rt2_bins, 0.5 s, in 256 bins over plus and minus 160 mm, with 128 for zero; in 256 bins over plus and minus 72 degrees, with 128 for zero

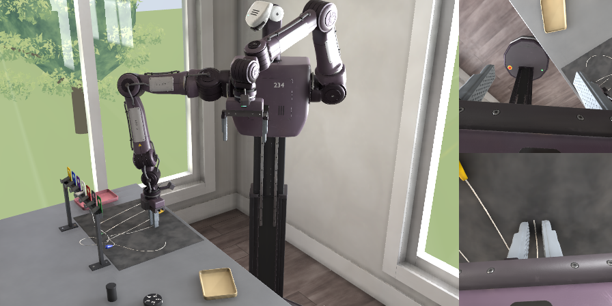R 138 -457 12, 0 0 -100, 70 72 0, 17. L 439 -66 505, 0 0 -100, 0 -100 0, 110. Camera 1940 54 1049, -92 -10 -37, -11 99 0

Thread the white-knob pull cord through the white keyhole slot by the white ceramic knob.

0 128 128 128 128 128 128 236 128 128 128 128 128 128 0
